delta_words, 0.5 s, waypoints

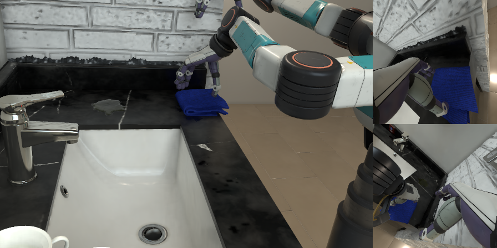R 103 156 1064, 0 100 0, -98 0 -17, 93, tips 15 -10 122, 21 103 119, 4 105 123, -13 105 119, -28 101 98. L 61 348 987, 0 100 0, 84 0 -55, 83, tips 15 1 122, 21 -96 121, 4 -97 123, -13 -97 119, -28 -96 101. Camera 1207, 3 42 91, 100 -7 0

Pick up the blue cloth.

R right 0 L down 39 tipaway 0 close 22t500495500i500509502m500504500r500505500l500504502
